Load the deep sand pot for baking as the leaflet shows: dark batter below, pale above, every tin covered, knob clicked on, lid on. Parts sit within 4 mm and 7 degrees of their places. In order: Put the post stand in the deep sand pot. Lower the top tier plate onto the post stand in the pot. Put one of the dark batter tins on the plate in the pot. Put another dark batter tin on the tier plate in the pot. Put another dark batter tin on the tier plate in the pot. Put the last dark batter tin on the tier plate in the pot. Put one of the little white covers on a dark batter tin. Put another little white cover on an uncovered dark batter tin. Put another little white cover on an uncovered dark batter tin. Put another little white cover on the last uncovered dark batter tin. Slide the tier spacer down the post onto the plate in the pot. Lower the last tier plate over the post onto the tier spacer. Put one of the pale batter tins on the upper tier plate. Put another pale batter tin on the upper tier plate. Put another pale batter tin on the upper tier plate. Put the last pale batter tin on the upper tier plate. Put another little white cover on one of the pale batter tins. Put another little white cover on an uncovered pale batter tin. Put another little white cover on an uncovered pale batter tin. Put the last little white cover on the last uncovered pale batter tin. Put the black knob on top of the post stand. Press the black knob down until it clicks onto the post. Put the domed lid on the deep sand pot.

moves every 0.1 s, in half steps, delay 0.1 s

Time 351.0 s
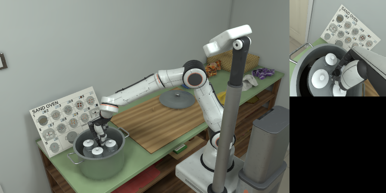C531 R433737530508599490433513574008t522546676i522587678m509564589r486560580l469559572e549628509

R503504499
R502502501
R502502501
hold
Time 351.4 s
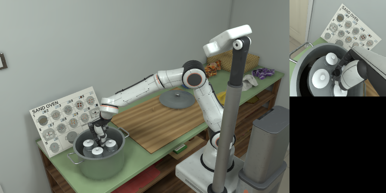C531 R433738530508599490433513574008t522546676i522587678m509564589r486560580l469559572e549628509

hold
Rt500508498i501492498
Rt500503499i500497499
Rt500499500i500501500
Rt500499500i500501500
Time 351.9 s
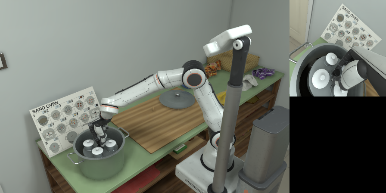C531 R433738530508599491433512574009t522545676i522587678m509564589r486560580l469559572e549628509

Rt500498500i500502500
Rt500498500i500502500
Rt500494500i499507500m500499502r500499502l500499502
Rm500500503r500496504
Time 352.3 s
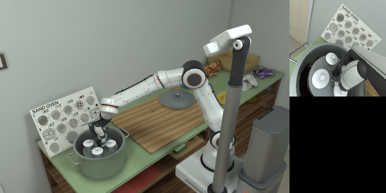C531 R433739530508599491433513574015t522541676i522591678m509564589r486560580l469559573e549628509

Rt499497500m500498510r500498508l501497507
Rm500499506r500499506l501499504
Ri500499499m499499510r500500504l501498507
Rm499500507r500500503l501499506
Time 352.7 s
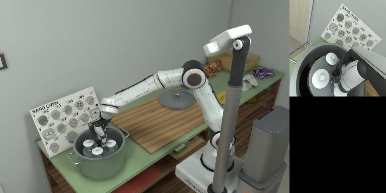C531 R433739530508599490433513574019t521538676i521596679m509562597r486557588l469557578e549628509

Ri500499500m499500507r500500503l501498504
Rr500500503l500500502
Rr500500503l500500501
R504494500r500500503
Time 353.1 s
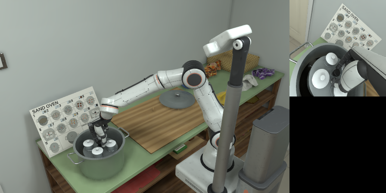C531 R433739530508599490433513574019t521538676i521596678m509561605r486557591l470555584e549628509

R504478500
R504462497
R514458487504500502500
R527466476507500504500
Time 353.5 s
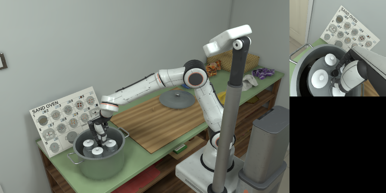C531 R433733530508599491433512574019t521538676i522596678m509561605r486557594l470555584e552627508

R528480472506500506500
R524496476504500505500i501499499
R514506487504500502500
R505508496
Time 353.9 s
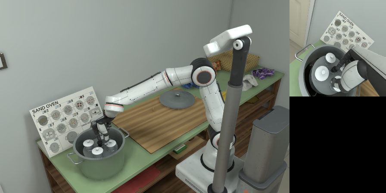C531 R438730524504600495433506574018t521538676i522595678m508561605r486557594l470555584e558624506

R503512499
R502514501
R504518500i499501501
R504524500
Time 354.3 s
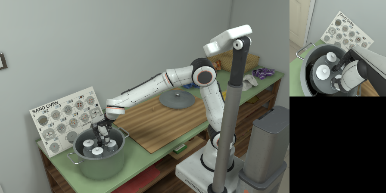C531 R438732524503600496433505574017t521538676i523592677m508561605r486557594l470555584e557625506

R506528501i498504502
R506534501i498505502
Ri498507502
R510532498i498509503m499500501
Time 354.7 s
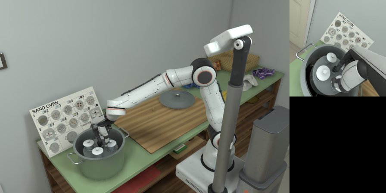C531 R437732524501600497433503574015t521538676i522589676m508561605r486557594l470555584e557625506

R510522498i499510503
R509508500i499511503
R508490502i499511503m499501500
R505472503
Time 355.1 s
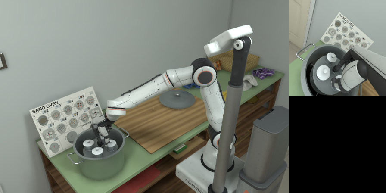C531 R438732524503600497433504574018t521538676i522594678m508561606r486557594l470555584e558624506

R503458504m499500500
R504456502i501497498m498500500
R503474499i502495498
Rm498500500
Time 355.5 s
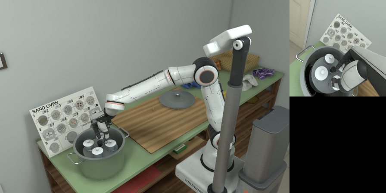C531 R438724524504600496433506574019t521538676i524596678m506562606r486557594l470555584e560624506

R502500501i502499500
Ri502500500m498500500
Ri502500500
hold
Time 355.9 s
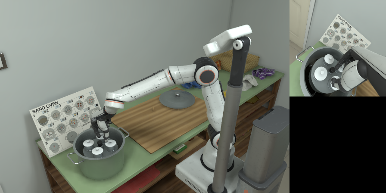C531 R438724524504600496433506574019t521538676i528595678m504562606r486557594l470555584e560624506

Rt500498501i502503501m498499500
Rt500487503i503513503m498500513
Rt500470503i505535503m498516544
Rt500456499i507539500m502555565
Rt501465497i507536495m498580552
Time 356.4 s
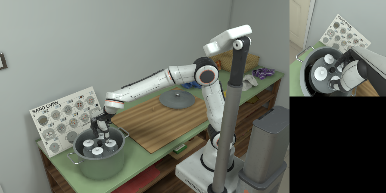C531 R438724524504600496433506574075t521508680i534628682m504581655r486557594l470555584e560624506

Rt500476496i504520496m500564524
Ri500510497m503530502
Rm503512500
Ri498501500m503506500
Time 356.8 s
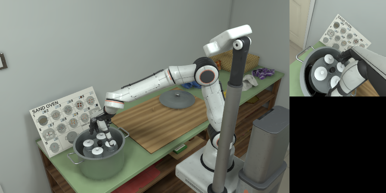C531 R438724524504600496433506574136t521485675i537647678m505644677r486557594l470555584e560624506

R504484502t500510501i499496500m502493500
R505460503t500516501i499490500m501488500
R519450524t500515501i499488500m501488500
R540460557t500512500i499489500m501489500
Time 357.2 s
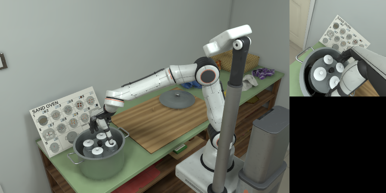C531 R439719525504600496433506574119t521497677i535637678m507638678r486557594l470555584e564623507

R558478583t500513500i499489500m501488500
R563492590t500513500i499488500m501488500
R565500591502502501500t500512500i500489500m501488500
R567502592t500510500i500489500m500488500
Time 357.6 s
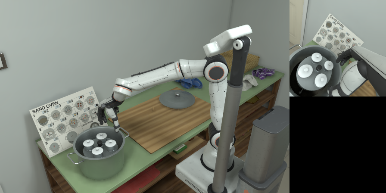C531 R453715545504600495433506574085t521515677i534621678m509621678r486557594l470555584e575620509

R566502589t500510500i500488500m500488500
R565506591503502499500t500509500i500488500m500488500
R565510591t500500499i500499500m500499500
R565512591t500505499i500498499m500498499r500500497l501501498
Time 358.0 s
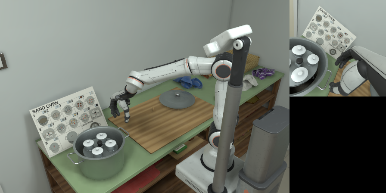C531 R465716562503600496434505574061t521525677i534608678m509607678r486557594l470555584e582620508

R565514591502502501500t500502500i500497500m500498500r499500500l501500500
R565518591r500500501
R564520588503502499500i500499500m500499500r500500501
R564520588504502500500t500506499i500497499m500497499r500501498l500500498
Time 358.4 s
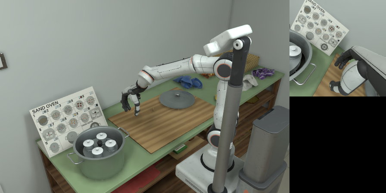C531 R480720584503600496434505575058t521527676i534606678m509606678r486557594l470555584e584619509

R564522588t500501500i500499500m500499500r499500500l500500501
R563524590503502499500t500503500i500497500m500498500r500500499l500500499
R563524590503504499500t500498501i500501501m500501501r500500501l500500501
R564524588i500501500
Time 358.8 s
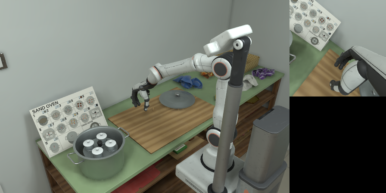C531 R492725601502600496435504576053t521530676i534603678m509604677r486557593l470555584e582620513

R564524588r500500501
R563524590
R563522590504502500500
R562522587
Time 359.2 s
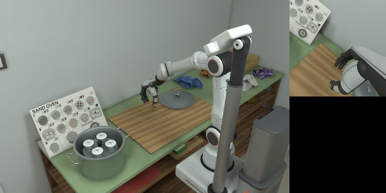C531 R505730621502600497435504576055t521528677i534605678m509605678r486557594l469555584e579621522

R564522588
R562524587502502501500
R564524588
R562524587504502500500
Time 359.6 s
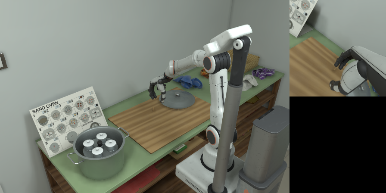C531 R519736640501600497436503577056t521528677i534605678m509605678r486557594l469555584e577625535

R561522586504502500500
R561522586
R562522587502502501500
R561522586
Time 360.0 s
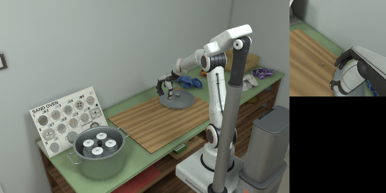C531 R532741659501600498436502577056t521528677i534605678m509605678r486557594l469555584e579631549

R563522590504502500500
R562522587
R561522586504502502500
R558522583
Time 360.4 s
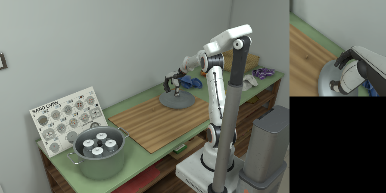C531 R546746679501600498437502578056t521528677i534605678m509605678r486557594l469555584e582641564

R553518576
R540512557503502499500
R522506535
R508502511
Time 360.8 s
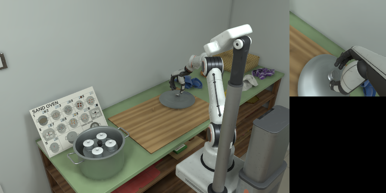C531 R556751693500600498438501578056t521528677i534605678m509605678r486557594l469555584e585651574

hold
R497496496
hold
hold
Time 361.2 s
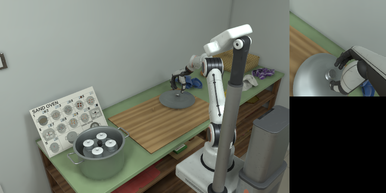C531 R557751694500600499438501578056t521528677i534605678m509605678r486557594l469555584e585651574

hold
R497496496
hold
hold
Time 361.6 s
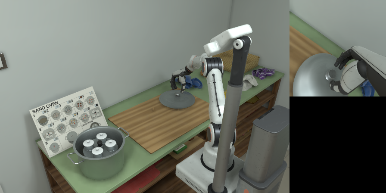C531 R556751694500600499438501578056t521528677i534605678m509605678r486557594l469555584e585651574

hold
R497522501502500501500
R494544503
R495550502
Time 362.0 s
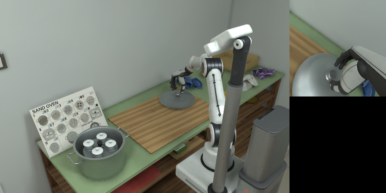C531 R556756695500600500438500578056t521528677i534605678m509605678r486557594l469555584e585653576

R498534499
R502516496
hold
hold
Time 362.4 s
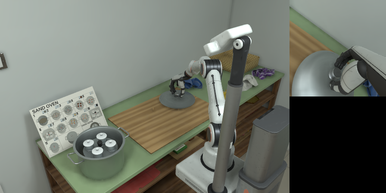C531 R556761695500600500438500578056t521528677i534605678m509605678r486557594l469555584e585655577

Rt500504500i500498500m500497500
Rt500506500i500495500m500495500
Rm500495500
Rt500505500i500495500m500495500
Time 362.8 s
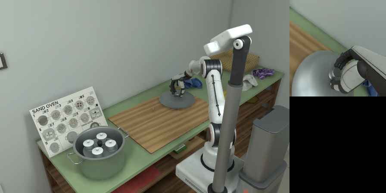C531 R556761695500600500438500578046t521533677i534601678m509601678r486557594l469555584e585654577

Rt500504500i500495500m500495500
Rt500504500m500495500
Rt500504500i500495500m500495500
R499498497t500505500i499500500m500499500
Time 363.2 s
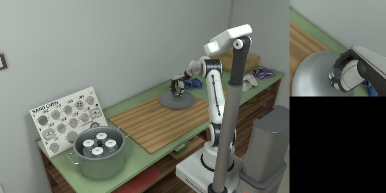C531 R556761695500600500438500578037t522537677i534596678m509595678r486557594l469555584e585654577

R499498497t500502499i500499500m500498499
Rt500507498i499497499m500496498r500500498l501500498
Rt501512497i499494499m500493498r500500496l501501496
Rt501513497i499494499m500493498r500500496
Rt501514497i500494499m500493498r500500496l501501496
Rr500500496l501501497
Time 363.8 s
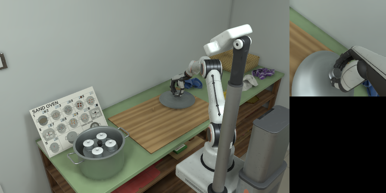C531 R556761695500600500438500578034t521539676i533595678m509594678r486557590l470556581e585655577

Rr500501496l501501497
Rr500501496l500501497
hold
R499492497r500501496l500501497
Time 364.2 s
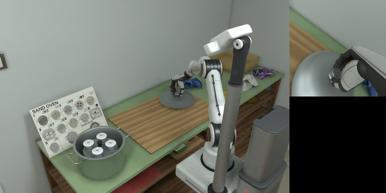C531 R556761695500600500438500578034t522539677i534595678m509594678r486558585l470558576e585654577

R497470496
R494444490r499501497l500501497
R480424469
R462422444r499502498
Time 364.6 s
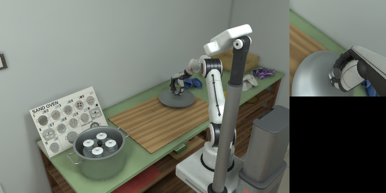C531 R555753694500600500438500578034t522539677i534595678m509594678r486559581l469559573e584649572

R445434424
R437452414
R436466412
R437468410
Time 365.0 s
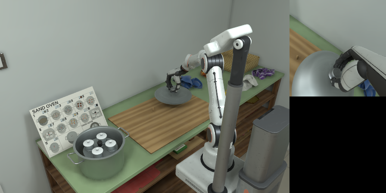C531 R543741678500600501438499579034t522539677i534595678m509594678r485560580l469559572e580636557

R434468406
R433468408
R434468411
R435468409
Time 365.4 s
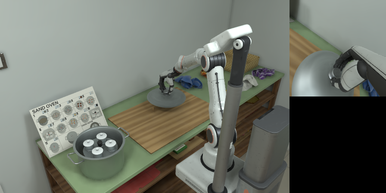C531 R529735659500600501438499579034t522539677i534595678m509594678r485560580l469559572e578627542

R435470409
R435470409
R436470412
R436468412
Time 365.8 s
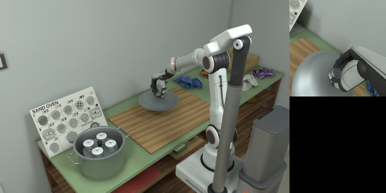C531 R514729640500600501438499579034t522539677i534595678m509594678r485560580l469559572e578623528

R435468409
R435468409
R436468412
R438470413
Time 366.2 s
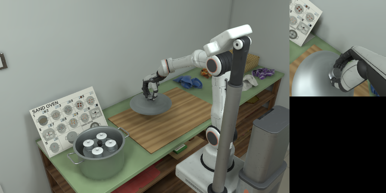C531 R500723620500600501438499579034t522539677i534595678m509594678r485560580l469559572e580620516

R436470412
R437472410
R434474411
R436480412
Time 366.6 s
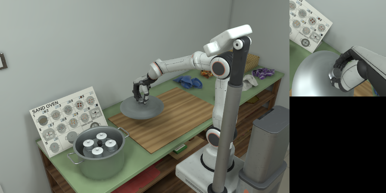C531 R486717601501600501438499579034t522539677i534595678m509594678r485560580l469559572e583620511

R435482409
R437484410
R434488411t502513497i499493498r500501499
R432492410
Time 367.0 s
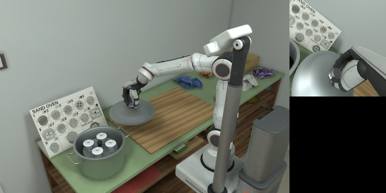C531 R471714582501600501438499579034t522539677i534595678m509594678r485560580l469559572e582620509

R434494411
R437496410
R437498410
R435498409
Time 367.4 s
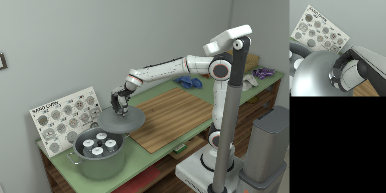C531 R457713562501600501438500579034t522539677i534594678m509594678r486561579l469559572e575620510

R436498412
R436500412
R437500410
R442498417
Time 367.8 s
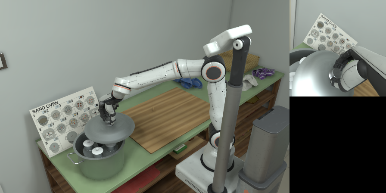C531 R440714540501600501438500579034t522539677i534594678m509594678r486561579l469559572e564622508

R453496434
R466498453
R484498475
hold
